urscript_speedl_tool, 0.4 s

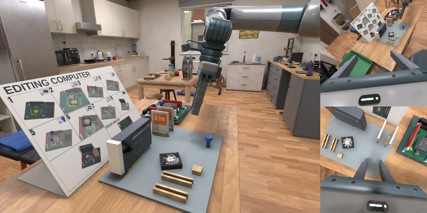R 117 213 585, -23 97 0, 14 4 99, 42. L -3 8 -3, -36 62 70, 93 19 30, 128. Base. Camera 337, -1 32 95, 100 3 0

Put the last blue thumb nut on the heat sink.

speedl(in_tool([-0.068, -0.104, 0.061, 0.04, -0.39, -0.82]), a=5) # right
rq_move(172) # right
speedl(in_tool([-0.001, 0.000, 0.000, 0.00, 0.00, 0.00]), a=5) # left
rq_move(0) # left
set_base([0.000, 0.000, 0.000])
